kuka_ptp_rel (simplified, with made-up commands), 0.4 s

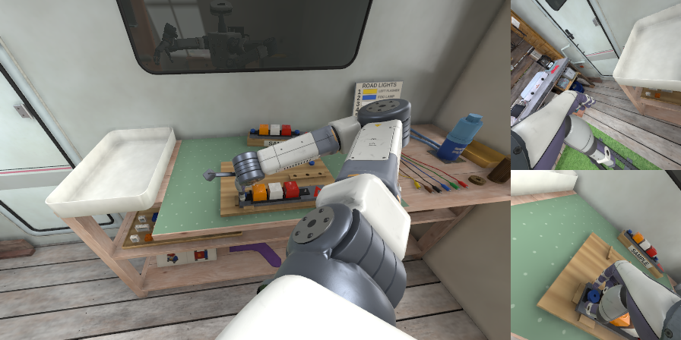R joints 40 97 -61 132 41 -75 102, 388 -468 54, 1 -1 -100, 62 -78 1, 16, tips 16 24 124, 16 66 125, 6 45 70, -10 42 62, -22 41 56. L joints 89 14 -68 86 53 -97 62, 625 2 258, 0 0 -100, -100 0 0, 96, tips 15 12 123, 21 -106 124, 4 -106 125, -13 -107 122, -28 -104 102. Torso joints 649. Base. Head -59 39. Camera 94 -73 553, 40 -67 -63, -86 -52 0

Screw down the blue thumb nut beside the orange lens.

R: GRIP(3.3)
R: SET_thumb({thumb_x -12.2, thumb_y 10.1, thumb_z -0.3})
R: SET_index({index_x 11.5, index_y -9.8, index_z -0.3})
